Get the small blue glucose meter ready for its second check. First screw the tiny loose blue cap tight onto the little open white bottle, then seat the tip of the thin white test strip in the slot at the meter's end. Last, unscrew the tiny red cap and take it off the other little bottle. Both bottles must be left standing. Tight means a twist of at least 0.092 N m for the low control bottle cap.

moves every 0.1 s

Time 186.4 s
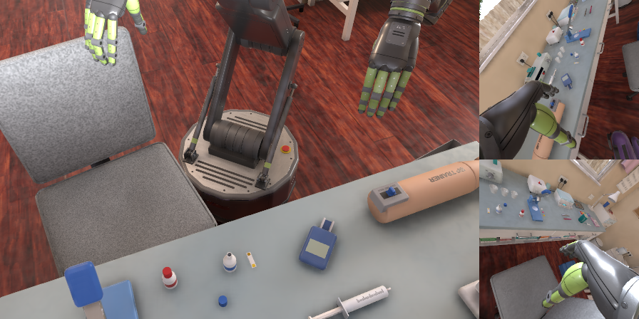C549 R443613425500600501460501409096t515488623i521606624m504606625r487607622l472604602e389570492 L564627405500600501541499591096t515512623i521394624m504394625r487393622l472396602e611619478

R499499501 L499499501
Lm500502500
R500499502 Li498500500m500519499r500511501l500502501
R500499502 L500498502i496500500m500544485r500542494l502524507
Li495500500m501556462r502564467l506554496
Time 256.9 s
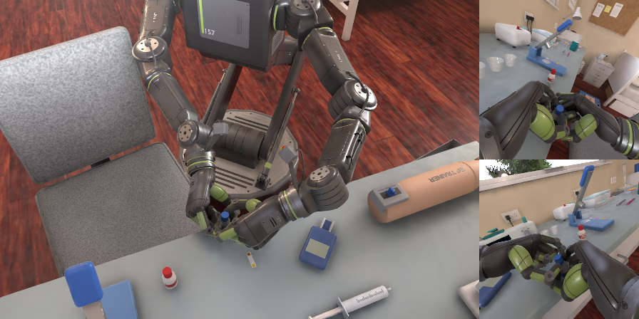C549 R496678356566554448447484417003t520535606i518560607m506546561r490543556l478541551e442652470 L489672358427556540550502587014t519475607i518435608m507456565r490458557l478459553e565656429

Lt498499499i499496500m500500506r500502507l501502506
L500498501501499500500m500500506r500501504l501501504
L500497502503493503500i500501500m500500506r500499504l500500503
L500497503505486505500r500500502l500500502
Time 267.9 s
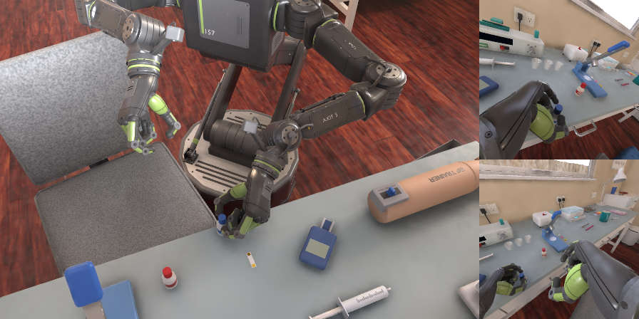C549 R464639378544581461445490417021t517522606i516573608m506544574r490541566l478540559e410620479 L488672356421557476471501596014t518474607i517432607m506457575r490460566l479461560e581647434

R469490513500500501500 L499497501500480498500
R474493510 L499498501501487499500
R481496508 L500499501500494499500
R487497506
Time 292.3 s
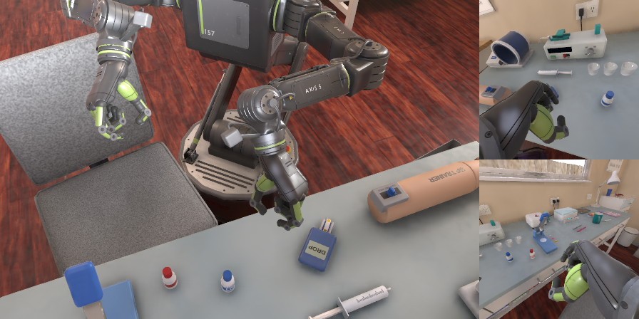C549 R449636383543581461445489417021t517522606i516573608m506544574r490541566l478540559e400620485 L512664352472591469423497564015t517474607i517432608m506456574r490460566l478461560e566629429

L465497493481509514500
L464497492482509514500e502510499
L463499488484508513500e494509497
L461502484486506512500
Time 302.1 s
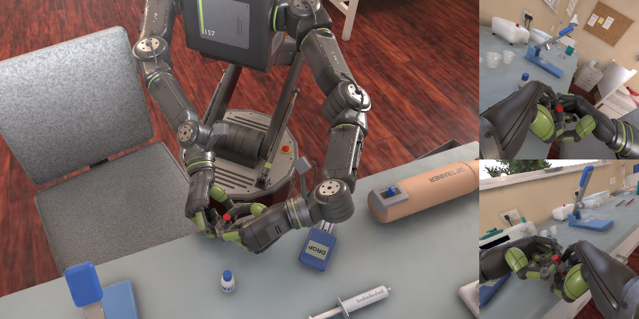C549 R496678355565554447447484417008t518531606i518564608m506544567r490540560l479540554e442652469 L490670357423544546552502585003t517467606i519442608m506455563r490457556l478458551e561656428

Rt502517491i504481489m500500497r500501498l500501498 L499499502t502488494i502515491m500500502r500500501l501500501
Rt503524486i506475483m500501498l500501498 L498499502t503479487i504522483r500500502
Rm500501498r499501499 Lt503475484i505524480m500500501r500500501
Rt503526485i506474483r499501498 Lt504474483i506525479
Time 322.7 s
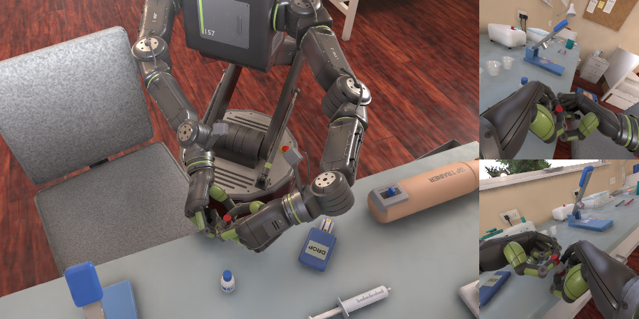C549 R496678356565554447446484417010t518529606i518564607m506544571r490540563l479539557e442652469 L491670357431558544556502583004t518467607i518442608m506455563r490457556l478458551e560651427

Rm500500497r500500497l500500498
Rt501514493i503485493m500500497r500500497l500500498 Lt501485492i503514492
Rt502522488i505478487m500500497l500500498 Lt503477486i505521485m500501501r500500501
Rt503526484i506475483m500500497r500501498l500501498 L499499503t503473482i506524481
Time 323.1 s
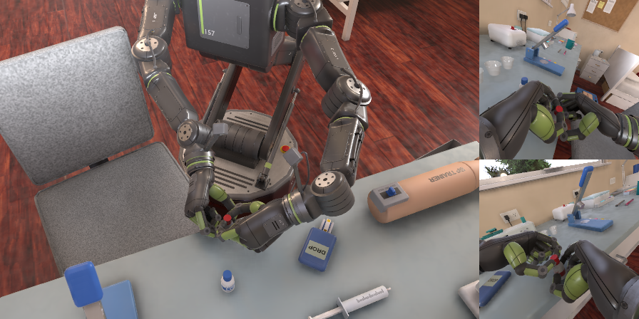C549 R496678356565554447446484417009t518529607i518563608m506544567r491540559l479540554e442652469 L491670357431558544556502583004t518467607i518442608m506455563r490457556l478458551e560651427

Rt503527483i506473482m500500497 Lt503472481i506525481
Rt502528483m500501498r499501499l500501499 L499498502500499500500e503497501
Rt502528482i506474483m500501498r499501499l500501499 L500498501500491500500i506525480m500499499r500500499
L501498501499482499500
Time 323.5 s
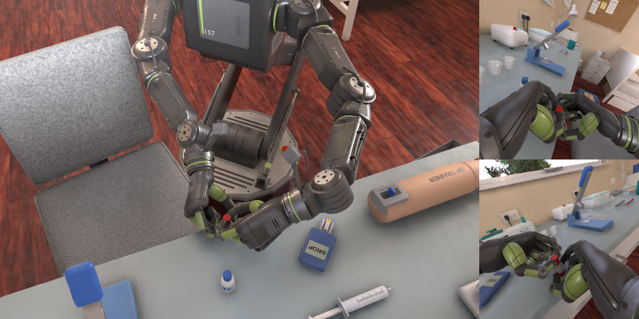C549 R495678356565554447446484417009t519529607i518563608m506544564r490541558l479541552e442652469 L491670357430558543554502584003t517467607i518442609m506456564r490457557l478458551e565651428

L502498502499476499500
Ri506473482r500501499l500501499 L501498502500473500500
L500499502500474500500e528479512
Rt502525484i506473482r500501499 L499499502500478500500
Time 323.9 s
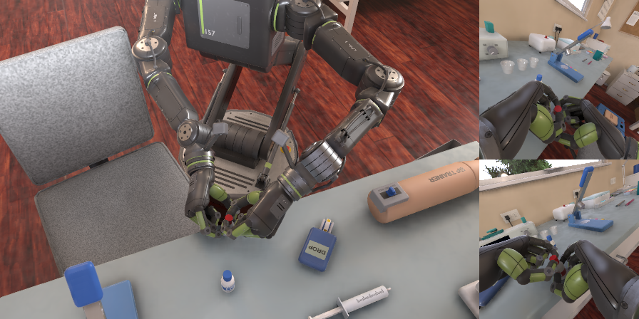C549 R496677356566554447447484417008t518531607i518564609m506545563r490542556l478542551e442652469 L491670357420558512516502599003t515466606i518441609m506455563r490457556l478458551e581646435

L499499501500482501500t506474482i506526478
Rt503523485i505474482r500501499 L499499500500484500500
L500499501500484500500
Rt504522486i505474482 L500499501499482500500
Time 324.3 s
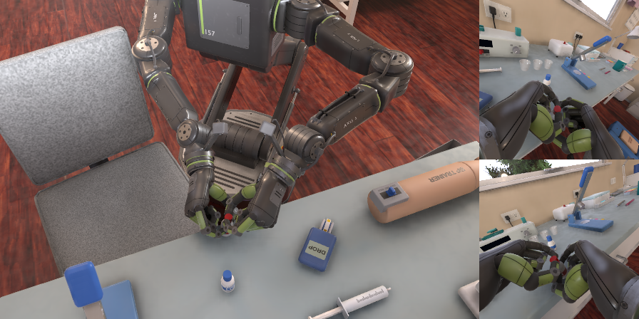C549 R496677356566554448447484417008t516531606i518564609m506545563r490543556l478542551e442652469 L491671357419558493492501600002t514465606i519441609m506455563r490457556l478458551e585640436

Rt504522487 L500499500499478499500
L500499499500477500500
L500498498499485500500t509475484
L501498497499494500500
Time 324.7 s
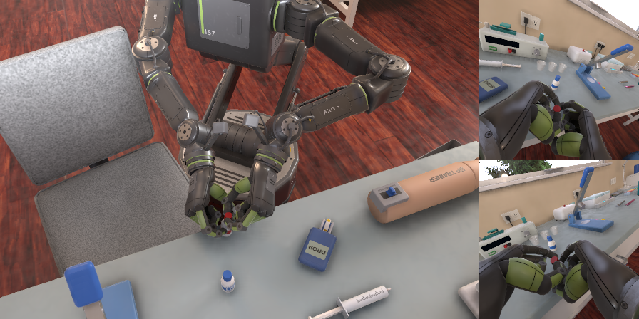C549 R496677356566554448447484417007t515532606i519564610m506545563r490543556l478542551e442652469 L491670357424558471466502594001t512464605i519441609m506455563r490457556l478458551e583643435

hold
hold
Rt506517491i504478486 L501499498499503499500t510479488i505524481
Rt506514493i503480488 L500499499499508499500t508485493i503518488
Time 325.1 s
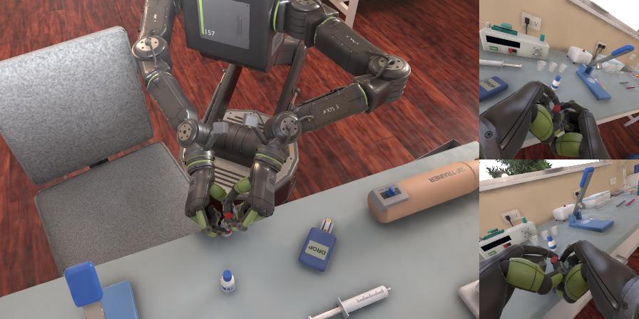C549 R496677356566554448447484417007t514532606i519564610m506545563r490543556l478542551e442652469 L491670357423558472466501594001t512464605i519441609m506455563r490457556l478458551e583643436

Rt506512494i503482489 L500499500499510499500t503495498i501507497
Rt505511495i504484491 L500498501499510499500t500501500i500499500
Rt504511495i503485492 L499498501499506500500t499503500i500497500
Rt502510495i502486493 Lt499505500i500495499
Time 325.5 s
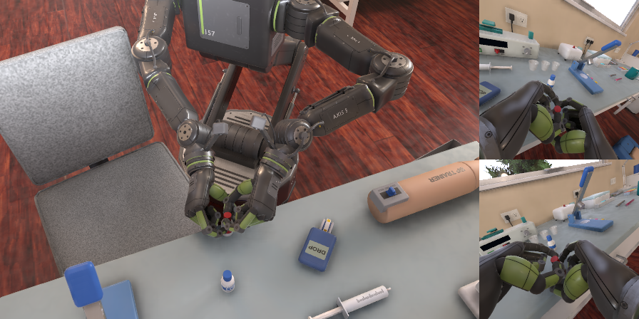C549 R496677356565554448447484417008t519530607i520563609m506545563r490543556l478542551e442652469 L491670358420558482480502598003t513466605i519440610m506455563r490457556l478458551e585642436

Ri499487493 Lt501511501i498489498m500501505r500502504l500502504
L500499501500502500500t503508502i498492498m500502507r500501504l500501503
Rt500509495i501488494 L500500501501507500500t504504501i499496499m500501508r500502507l501502506
L499499501501512500500t504502501m500500506
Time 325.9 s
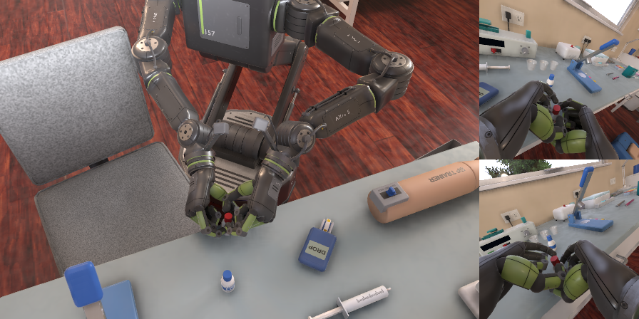C549 R496677356565554447447484417009t519530607i518563608m506545563r490543556l478542551e442652469 L491671358419558487485501599015t515474606i517431608m506456569r490459560l478460554e585641436

Rt500509496 L500498500500515501500t503501500i500501500m500500505r500500503l500500503
Ri502489495 L501498500500515501500t503501500r500500502l500500502e498506498
L501498499500514501500t501500500r500500502l500500502
L500499500500515501500t499500500e493523497
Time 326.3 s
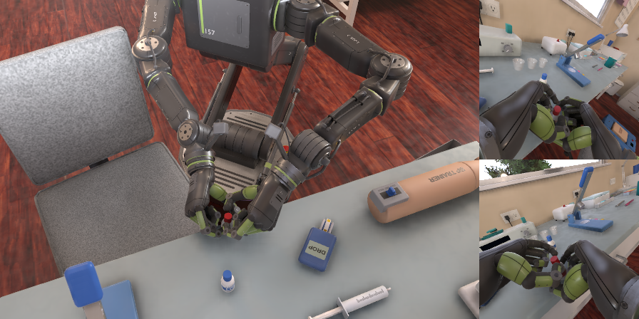C549 R496677356565554447446484417009t519530607i518563608m506545563r490543556l478542551e442651469 L491670357418556505506501600016t518475606i517431608m506456574r490459564l478460558e584642436

L500499501500517501500r500500502
L500500500501522502500e477525490
L500499500501527503500
L500500501500526503500
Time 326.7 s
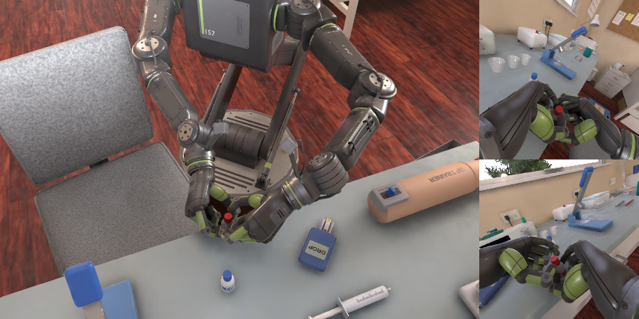C549 R496677356565554447446484417009t519530607i518563608m506545563r490543556l478542551e442652469 L491671358422553532538500593016t517474606i517431608m506456574r490459566l478460559e574652431

L500498501499521503500
L500499502499513502500
hold
hold
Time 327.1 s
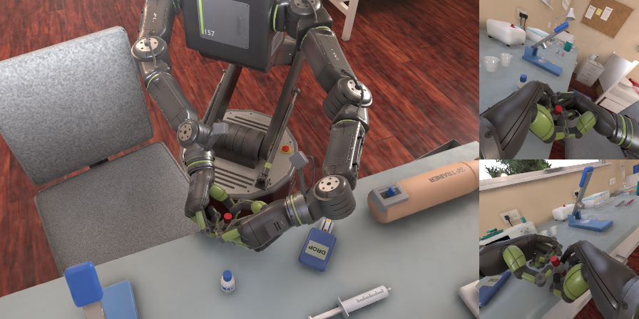C549 R496677356565554447447484417009t519530607i518563608m506545563r490543556l478542551e442652469 L491670358428551547556502583016t517475606i517431608m506456574r490459566l478460559e561652427

hold
hold
hold
Rt499509496 L500499500501500507500
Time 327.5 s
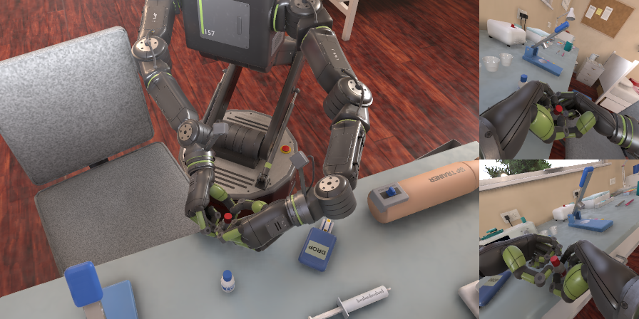C549 R496677356565554447447484417009t519530607i518563608m506545563r490543556l478542551e442652469 L491670358428550547556503583016t517475606i517431608m506456574r490459566l478460559e561652427

L501499499501500514500t500495500i500505500
L500501500500500510500
Lt501496500i501505500
Lt501498500i501505500
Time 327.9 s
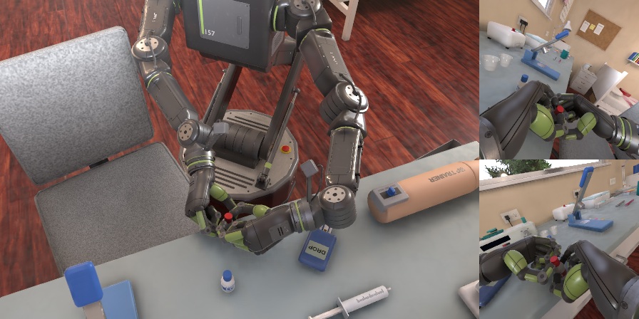C549 R496677356565554447447484417009t518530607i518563608m506545563r490543556l478542551e442652469 L491670358422541547555509583009t517470607i518436608m506456574r490459566l478460559e560656427

L500498502500500500500i501505500
Lt500498500i500505500
Lt500497500i500505500
Lt500496500i500501500
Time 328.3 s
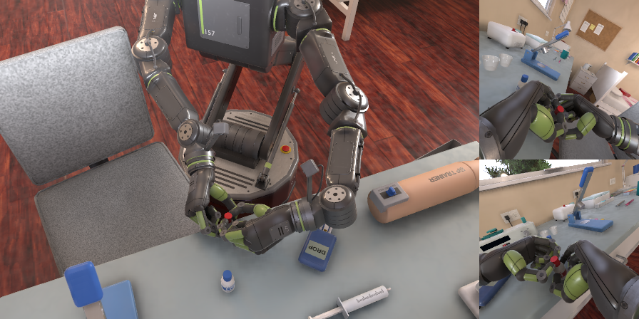C549 R496677356565554447447484417009t518530607i518563608m506545563r490543556l478542551e442652469 L491670358422541548555509583004t518468607i518441609m506456574r490459566l478460559e560656427

Lt500499498i500502498
Lt500495496i501507495m500500497r500500497l501500498
Lt501491495i502511494
Lt501490495m500500497r500500497l501500497
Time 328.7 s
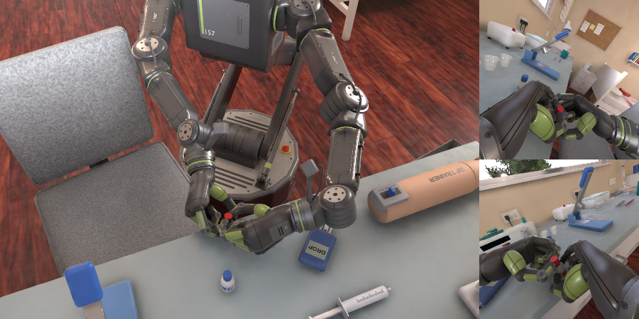C549 R496677356565554447447484417009t518530607i518563608m506545563r490543556l478542551e442652469 L491670358422541548555509583004t518467606i518441608m507456571r490459564l479460557e560656427

Lt501489495i502512494m500500497r500500497
Lm500500497r500500497l500500498
Lm500500497r500500497l500500498
Lm500500497r500500497l500499498
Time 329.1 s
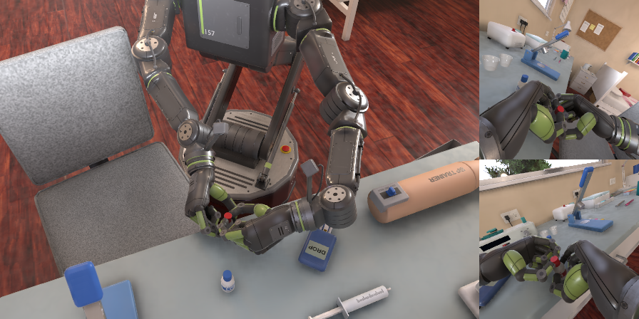C549 R496677356565554447447484417009t518530607i518563608m506545563r490543556l478542551e442652469 L491670358422541548555509583003t517467607i518441608m507456568r490460560l479460555e560656427

hold
Rt499512494i503486493r500500501 Lt502486492i503515491m500500497r500499497l500499498
Rt500520489i504479487m500500501l501499501 Lt503478486i505522484l500499498
Rt502526483i506474481 Lt504474482i506525480m500499498
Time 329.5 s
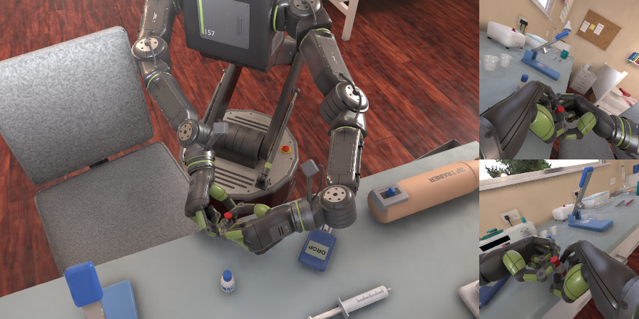C549 R496677356565554447446484417009t518530607i519562608m506545563r490543556l478542551e442652469 L491670358422541548555509583003t518467607i519442608m507456565r490459557l478459552e560656427

Rt502527483i505474481 Lt503473481i505526480m500499498r500499499l500499499
Ri505473481
Rm500500499r500501499l500501499 Lr499499499l500500499
Li506526479r499499499
hold
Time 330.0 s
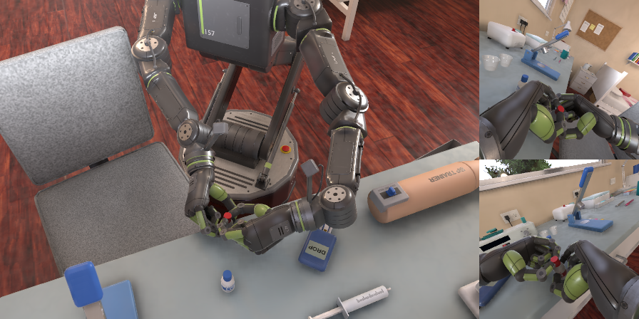C549 R496677356565554447447484417008t518530607i518563609m506545563r490543556l478542551e442652469 L491670358422541548555509583003t518466607i519441609m507455563r490457556l478458551e560656427

hold
Le494507499
hold
Le493509500
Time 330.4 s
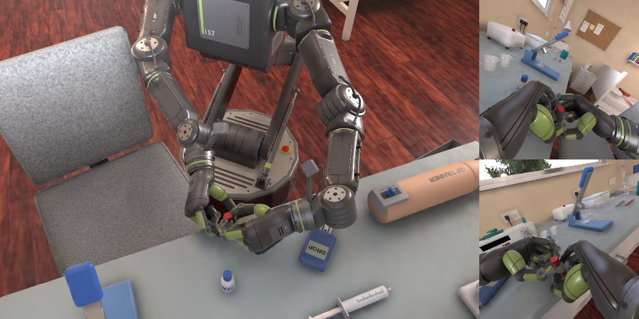C549 R496677356565554447447484417008t518530607i518563609m506545563r490543556l478542551e442652469 L491670358422541548555509583003t517466607i518441609m507455563r490457556l478458551e559658428

Le491510500
L499500502e490510500
L499500502501500500500e491507500
Le491506500
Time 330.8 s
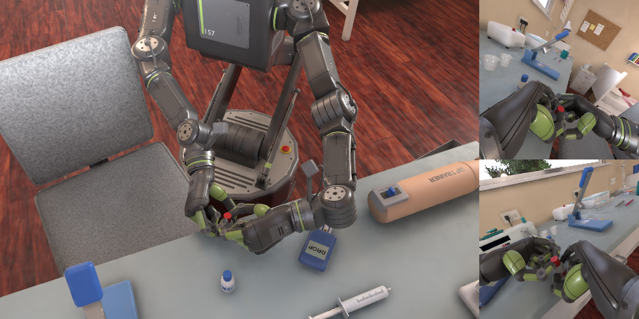C549 R496677356565554447446484417008t518530607i518563609m506545563r490543556l478542551e442652469 L491670358422541548555509583003t517466607i518441609m507455563r490457556l478458551e555662428

Le491506500
Le491505500
L500501501500497500500e496513503
L501501501501490500500e510529511
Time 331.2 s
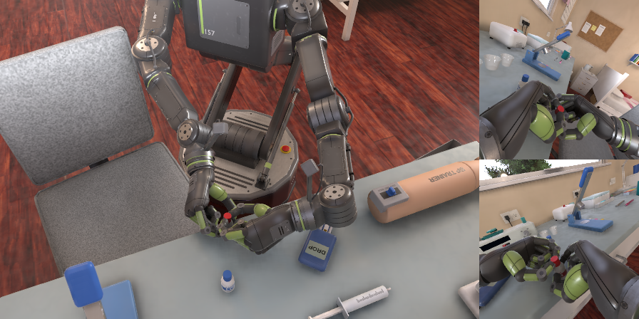C549 R496677356565554447447484417008t518530607i518563609m506545563r490543556l478542551e442652469 L491670357420540545552509585003t517466607i518441609m507455563r490457556l478458551e553666428

L502501502502483500500
L503501503502477501500
L502501503502474501500i507527477
L501501503503473501500
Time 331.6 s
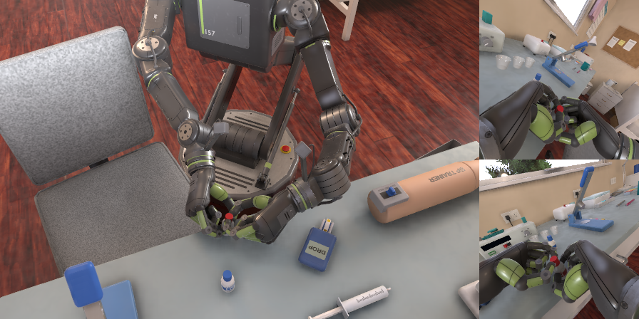C549 R496677356566554448447484417008t517531607i518563609m506545563r490543556l478542551e442652469 L492670357409538517521506598002t516465606i518440610m507455563r490457556l478458551e564681438

R498500501i506472479 L500501503503473502500t506475483i507528475
L500502504502472502500e515517519
L500501504502473502500t506476485e502519516
L499501503502474502500
